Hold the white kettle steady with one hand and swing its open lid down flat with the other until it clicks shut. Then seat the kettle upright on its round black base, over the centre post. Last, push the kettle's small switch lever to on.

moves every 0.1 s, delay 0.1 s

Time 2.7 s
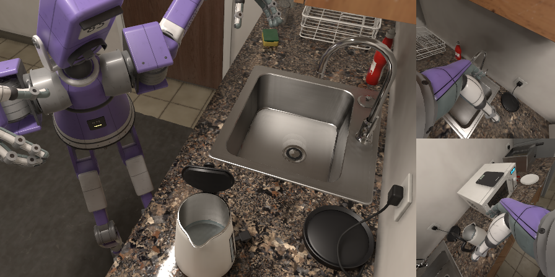C548 R430605356575559531514531406096t515488623i521606624m504606625r487607622e344629356 L528610445522568430413482454096t515512623i521394624m504394625r487393622e493620525

hold
R500501500 L500501500
Re498499500 Le501498501
R500501499e495498501 L500501499e502496503
R500501499e493495502 Le503494504
Re491495503 Le504492505
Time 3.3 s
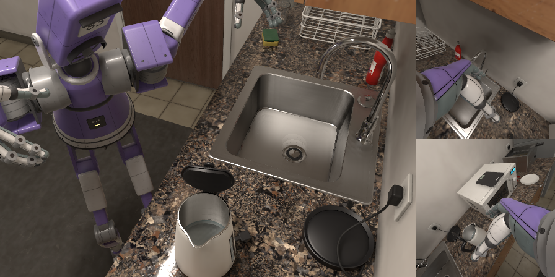C548 R430605356575559531514531406096t515488623i521606624m504606625r487607622e343628356 L528610445522568430413482454096t515512623i521394624m504394625r487393622e493619526

Re490493505 L501501500e504490507
Re488491506 Le504488508
R500502499e488491508 Le504487508
Re487490509 Le504486507
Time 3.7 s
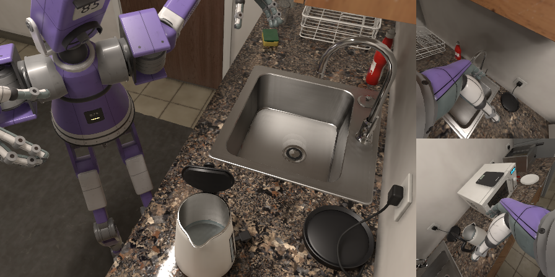C548 R430605356575559531514531406096t515488623i521606624m504606625r487607622e339625358 L529610445522568430413482454096t515512623i521394624m504394625r487393622e495616529

Re488489510 Le504486507
R500500500e489489511 L500500500e504486507
Re491489510 Le504486506
R500500500e492491509 L500500500e503488505
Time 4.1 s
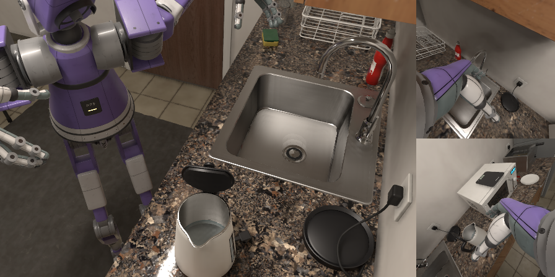C548 R430606356575559531514531406096t515488623i521606624m504606625r487607622e334621362 L529610445522568430413482454096t515512623i521394624m504394625r487393622e497610532

R500499500e494493508 Le502491504
Re497495505 L499499500
hold
hold
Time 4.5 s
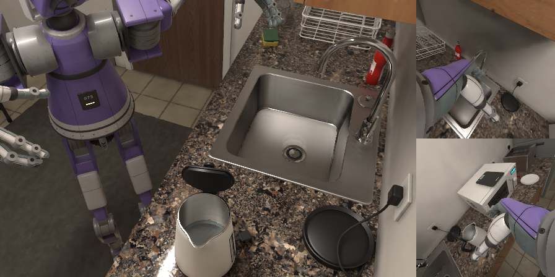C548 R430605356575559531514531406096t515488623i521606624m504606625r487607622e331618365 L528610445522568430413482454096t515512623i521394624m504394625r487393622e498606534

hold
hold
L500499501
hold
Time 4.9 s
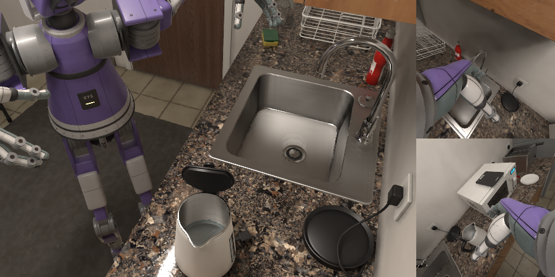C548 R430605356575559531514532406096t515488623i521606624m504606625r487607622e331618365 L528610445522568431413482454096t515512623i521394624m504394625r487393622e498606534

Lt514491502i501494498m500497500
Lt545464498i502482491m500486497r499494498
Lt559434481i504473484m500477494r498484493
Lt541415461i504470477m500466485r496469483
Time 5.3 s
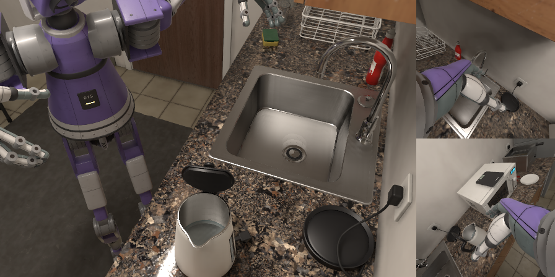C548 R430605356575559531514531406096t515488623i521606624m504606625r487607622e332618365 L528610445522568430413482454093t547492625i522383619m504385624r487390620e498606534

Lt501419454i503481484m500472484r497476485
Lt479447469m500479484r497481484
Lt480477488
Lt490494498i500507505m501499499r499495495
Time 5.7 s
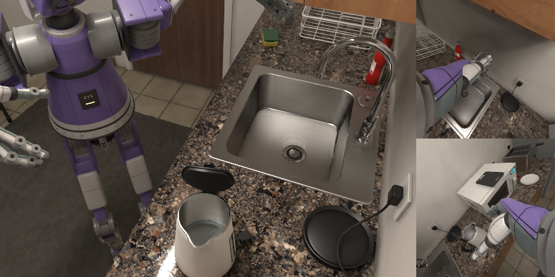C548 R430605356575559531514531406096t515488623i521606624m504606625r487607622e332618365 L528610445522568430413482454031t564401576i526359600m504350605r483359601e498606534

Lt499500501i499527513m501518512r500507506
Lt503503502i497547509m501544516r502531516
Lt502504503i498549498m500551507r503550511
Lt501503502i499530493m500542497r503550498
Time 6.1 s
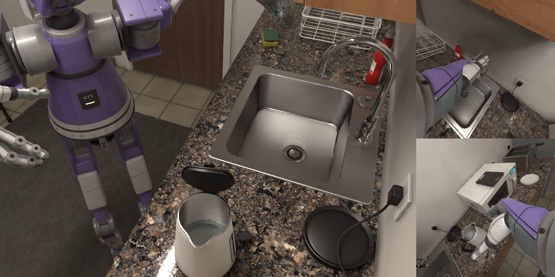C548 R430605356575559531514531406096t515488623i521606624m504606625r487607622e332618365 L528610445522568430413482454000t561400577i524398613m505381619r484378612e498606534

Lt504503501m500523494r502533492
Lt504503501i500503497r501514495
Lm500506497r501505498
hold
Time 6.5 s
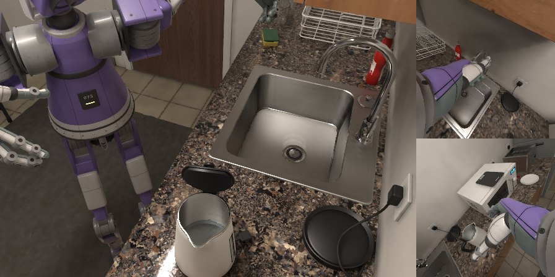C548 R430605356575559531514531406096t515488623i521606624m504606625r487607622e332618365 L528610445522568430413482454000t564404579i523419605m505413613r487421607e498606534

L504501496500501500500m500502498
L509503490500503499500
L514511481500506499500
L517519473500509499500
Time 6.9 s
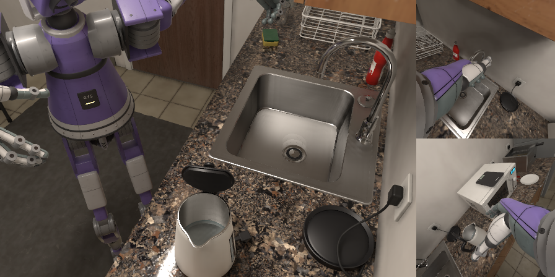C548 R430605356575559531514531406096t515488623i521606624m504606625r487607622e332618365 L531611442521568430411483457000t564405579i523419605m505416611r487422606e499606533

L520530465500511498500
L520540460500513497500
L516547458500513497500
L512551459501513497500
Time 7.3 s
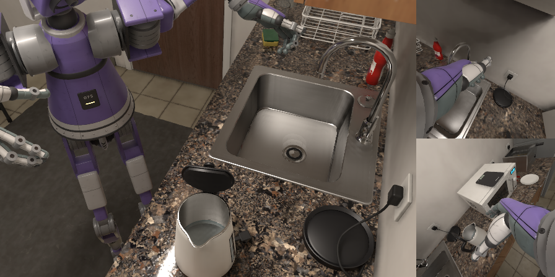C548 R430605356575559531514531406096t515488623i521606624m504606625r487607622e332618365 L538625427510568427405485473000t565405579i523419605m505416611r487422605e507610528

L505553462501513497500
L500554464500514498500
L498551466500514498500
L499549466500513497500
